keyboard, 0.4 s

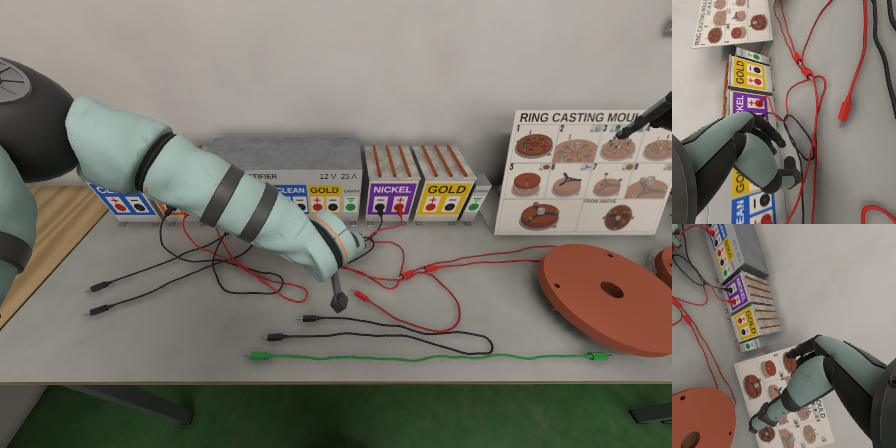R 409 164 286, 27 96 10, -36 0 93, 61, tips 13 -11 103, 13 89 104, 5 37 63. L 4 423 316, -33 89 32, -78 -7 -63, 8, tips 15 -25 91, 15 -55 92, 5 -36 62. Base. Head 0 34. Camera 506, 0 72 70, 100 0 0

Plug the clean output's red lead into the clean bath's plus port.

R> d1 x1 L> d46 f28 s43 i3 q13 l2
